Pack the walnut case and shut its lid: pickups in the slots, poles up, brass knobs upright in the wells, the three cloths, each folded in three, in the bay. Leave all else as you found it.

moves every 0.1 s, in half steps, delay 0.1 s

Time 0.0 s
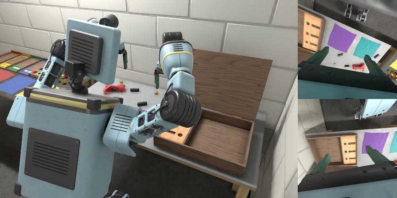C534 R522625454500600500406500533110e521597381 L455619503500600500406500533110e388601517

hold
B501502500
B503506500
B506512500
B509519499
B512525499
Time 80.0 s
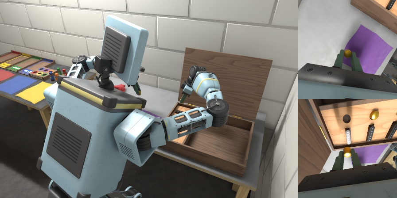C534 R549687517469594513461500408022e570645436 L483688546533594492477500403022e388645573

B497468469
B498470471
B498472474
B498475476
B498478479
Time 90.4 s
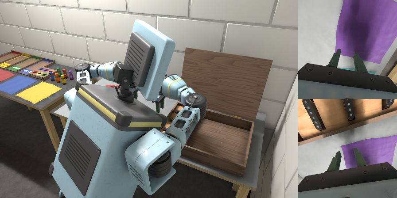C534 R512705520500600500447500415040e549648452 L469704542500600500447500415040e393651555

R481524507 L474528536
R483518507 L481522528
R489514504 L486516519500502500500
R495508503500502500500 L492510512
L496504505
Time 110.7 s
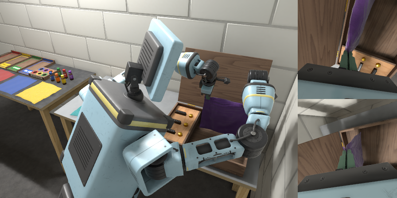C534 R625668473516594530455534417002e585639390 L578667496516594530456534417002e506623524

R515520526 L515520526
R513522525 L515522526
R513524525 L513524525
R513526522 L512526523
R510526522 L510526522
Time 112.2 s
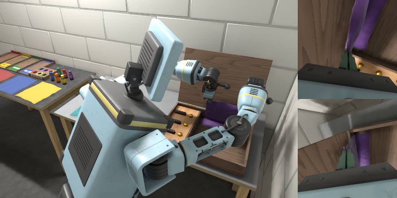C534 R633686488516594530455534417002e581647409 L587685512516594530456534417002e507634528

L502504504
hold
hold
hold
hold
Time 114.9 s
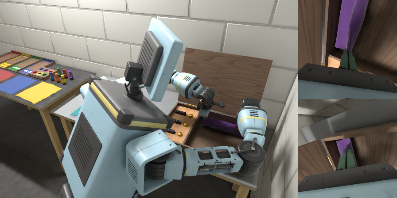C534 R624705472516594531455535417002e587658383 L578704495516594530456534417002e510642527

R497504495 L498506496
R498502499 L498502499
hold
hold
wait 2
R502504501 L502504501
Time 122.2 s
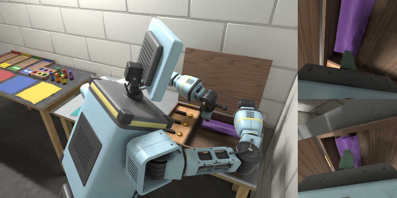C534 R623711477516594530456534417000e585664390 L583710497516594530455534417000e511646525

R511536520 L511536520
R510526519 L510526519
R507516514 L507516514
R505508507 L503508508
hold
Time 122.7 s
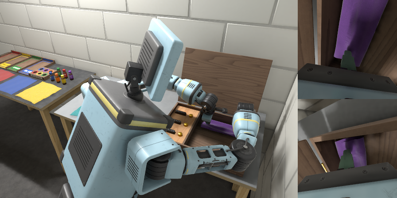C534 R626718482516594530456534417000e584666396 L585717502516594530455534417000e512650525

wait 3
L500500500
L500502500
R499502502
hold
L502502501
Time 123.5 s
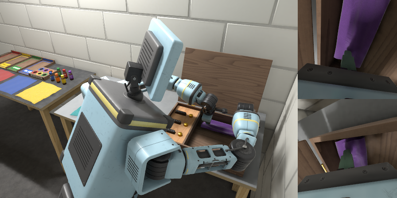C534 R626718482516594530456534417000e584667396 L585717502516594530455534417000e512650525

hold
hold
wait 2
R502502501 L500502500
hold
R500502500
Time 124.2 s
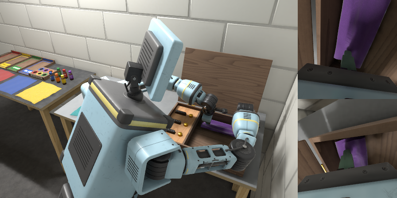C534 R626719482516594530456534417000e584667396 L585718502516594530455534417000e512651525

R500502500 L500502500
hold
R500502500 L500502503
R500502500 L500502503
R502502501
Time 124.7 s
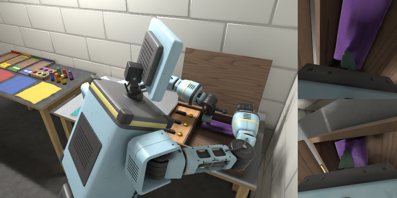C534 R626719482516594530456534417000e584667396 L585718503516594530455534417000e512651525

R502502501 L500502500
L500504500
R500502500
R502502501 L502502501
R502502504 L503502505
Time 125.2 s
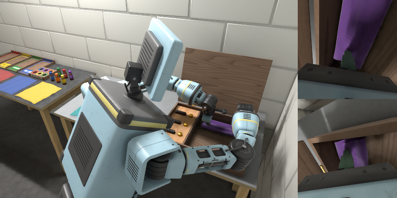C534 R626720482516594530456534417000e584667397 L585719503516594530456534417000e512651525

R503502505 L505502507
R503502508 L502502507
R503502508 L503500505
R503500508 L502500507
R503500505 L503502505
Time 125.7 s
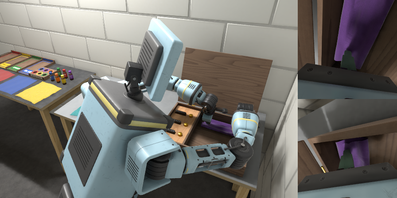C534 R627720484516594530456534417000e583667399 L586719504516594530455534417000e512651525

hold
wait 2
R502500501 L500500500
R503500503 L502498501
R505498507 L503496505
R505498510 L503496508
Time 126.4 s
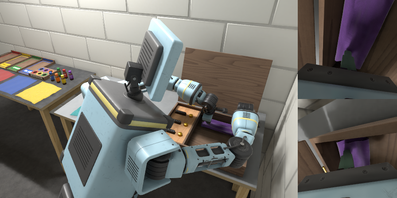C534 R627720485516594530456534417000e583667401 L587719505516594530455534417000e512651525

R504498511 L505496510
R503496508 L505496510
R503494505 L505496507
R503492505 L503494505
R502492504 L502492504
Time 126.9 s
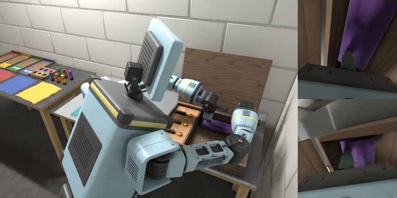C534 R629719487516594530456534417000e582666404 L588718507516594530455534417000e511651525

R500490503 L502490504
R502490501 L500488503
R502488501 L502488501
L502492501
R500494500 L502496501
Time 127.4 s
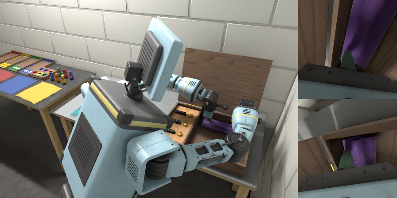C534 R629716488516594530456534417000e582665404 L588715508516594530456534417000e511650525

hold
hold
hold
R501488496 L496488499
R502476491 L490476496
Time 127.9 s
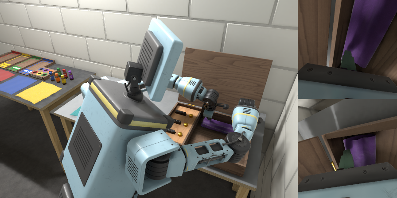C534 R629716488516594530456534417000e582664404 L588714508516594530455534417000e511649526

R502458483 L485458493
R498450477500500500510 L482448487500500500510
R494444471500500500509 L479444479
R488448468500500500514 L480448472500500500513
R483450464 L482450466
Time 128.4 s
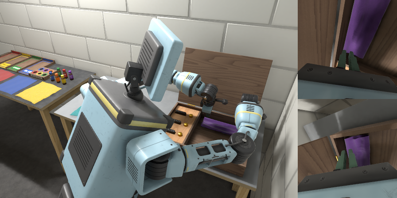C534 R628703482517594530456534417008e585659396 L584702504516594530456534417016e509641528

R480452462500500500510 L482452463499500502508
R479456458 L480456459
R477464453499500502508 L476464455500500500507
R474470451 L474468451
R474474451500500500503 L474474451500500500503
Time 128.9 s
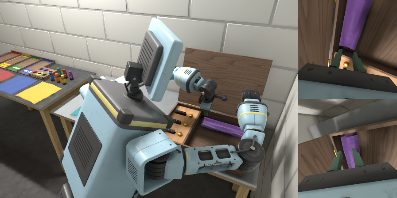C534 R622691471517594530455534417033e587656383 L578690493516594530456534417033e509634526

R480480459 L479480460
R487486473 L487486473
R492494488 L494494489
hold
hold
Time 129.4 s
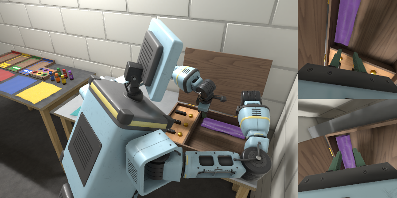C534 R618687463517594530455535417036e587656376 L573686486516594530455534417036e509632524

hold
hold
R503506505499500502500 L502506504497500500500
R506512511495498503500 L506512511495500503500
R510522516490498505500 L510520519492500506500
R513526522489500506497 L512526523489500506497
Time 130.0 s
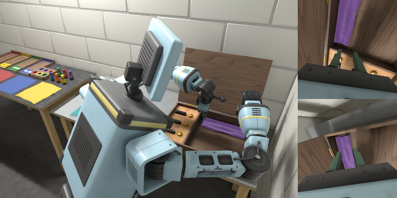C534 R619689465515595528455532416036e587656380 L574688487515595528455531416036e509634525

R515532526486500507500 L513532530488500505500
R515534529486500507500 L515534532486500507500
R516536530486500507500 L515534534486500507500
R518536529486500507500 L516534533486500507500
R519534530486500507500 L515534532486500507500
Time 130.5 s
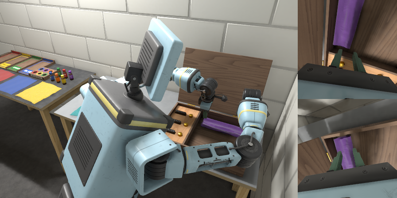C534 R623698472508598516454518413033e585656397 L578697496509598516453518413033e509642529

R518536529486500507497 L515534532486500507497
R512538523488500505500 L513538527488500505500
R510542516492500503500 L510542519490500505500
R508546509 L505546512
R505550504 L503550505
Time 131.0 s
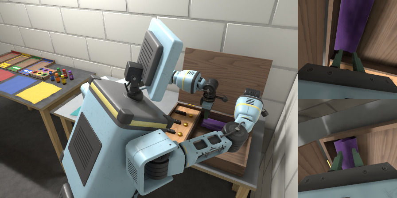C534 R627709478502600506453506412030e580658413 L582707502503600505453506412030e509650530

R502546504 L503548503
R502542504 L500542503
R502530504 L502532504
R502522501 L500522503
L501510498
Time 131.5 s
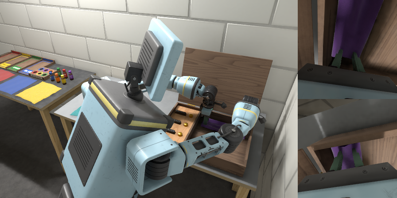C534 R627719479502600506454506412030e578663415 L582718504503600505453506412030e509655529

R500504500
L500500500
R500500500
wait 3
R500502500 L500502500
L500504500
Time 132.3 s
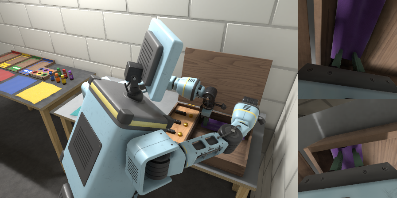C534 R627720478503600506453506412030e578663415 L582719503503600505453506412030e509655529

R500504500 L500504500
R500504500 L500504500
hold
R500504500 L500504500
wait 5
R500504500500500500495 L500504500500500500495
R498504499 L500504497
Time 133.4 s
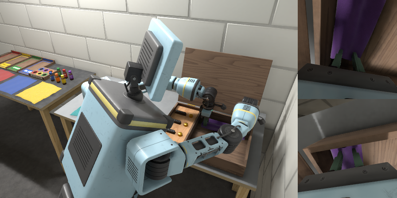C534 R627721478503600506453506412029e578663415 L582719503503600505453506412029e509656529

R498504496500500500496 L498504496500500500490
R498504496 L498504496
R498504496500500500496 L498504496500500500497
R498504496 L498504496
R498504496499500502496 L498502496500500500497
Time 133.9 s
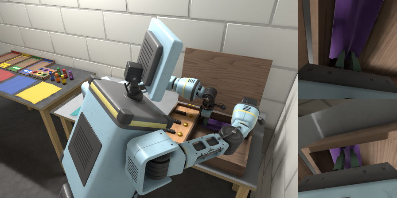C534 R627721478503600505453506412017e579664413 L582719502503600505453506412016e509656529

R497504495 L497504495
R497504495500500500497 L497504495500500500496
hold
R500504494500500500497 L497504497500500500497
R498504493 L498504496
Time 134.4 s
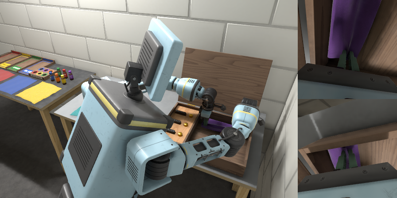C534 R626721477503600505453506412004e580664411 L581719501503600505453506412004e509656529

R498504493499500502495 L498504496500500500495
R498504496 L497504495
R497504497
hold
hold
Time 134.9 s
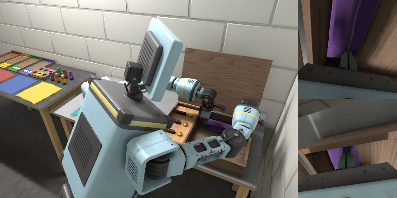C534 R626721476503600505454506412002e580665410 L581719500503600505453506412002e509656529

L498502499
hold
hold
hold
R501498498502500501500 L500496500
R501490498503502500500 L498488499502500501500
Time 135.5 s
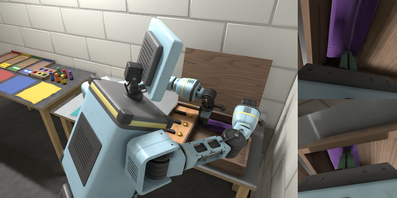C534 R626721476503600505454506412002e580665410 L581719500503600505453506412002e509656530

R501478498 L498478499503500500500
R502468501504500498500 L498470496504500498500
R502460501505500497500 L497460497505500497500
R500454500508500497500 L498454496507500498500
R500450497508500497500 L500450497508500497500
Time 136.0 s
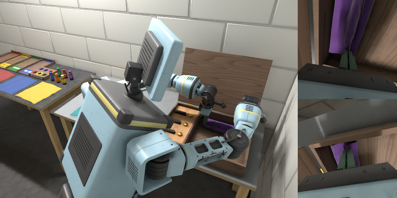C534 R626712476505599510453511412002e582662405 L580710500505599509453510412002e509650530

R500448497508500497500 L498448496510500495500
R498448496510500495500 L498446499510500495500
R497446497510500495500 L498448499510500495500
R500446497510500495500 L500448497510500495500
R500448497510500495500 L500448497510500495500
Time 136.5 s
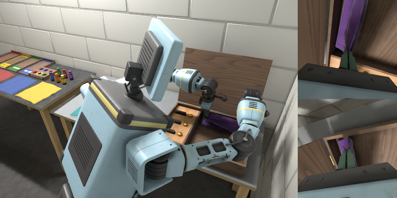C534 R626697475509598518454520414002e584657399 L580696499509598518454520414002e508641529

R498450493508500497500e505480473 L497448495508500497500
R495450490508500497500e507476474 L495450490508500497500
R492450485505500497500 L493452486507500498500
R490454481505500497500 L492454482505500497500
R489454480 L489454480504500498500
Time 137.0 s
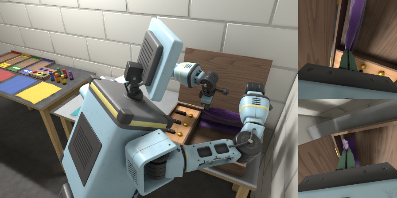C534 R624684472513596525454528415002e586652391 L578683496513596524455528415002e508633527

R489456480504500498500 L488454477504500498500
R489454480504500498500 L488454477504500498500
R488454477504500498500 L490454478504500498500
R488456477504500498500 L489456480504500498500
R490460478504500498500 L490458481504500498500
